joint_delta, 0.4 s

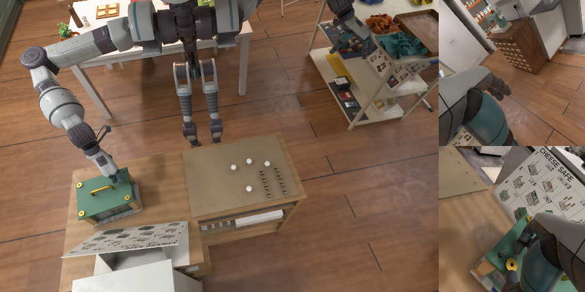R joints 89 80 -78 114 76 -51 8, 621 -405 153, -8 -7 -99, 88 47 -11, 19, tips 24 31 133, 25 85 136, 9 55 93. L joints 88 136 -64 128 74 -72 69, 267 739 409, 0 1 -100, -38 -92 -1, 119, tips 22 14 152, 30 -130 154, 6 -130 154. Torso joints 490. Base. Camera 1173 58 1210, -52 3 -86, 12 99 -4

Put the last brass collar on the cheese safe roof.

R495500500494512507496501t500500500i500501499m500499499 B500500500
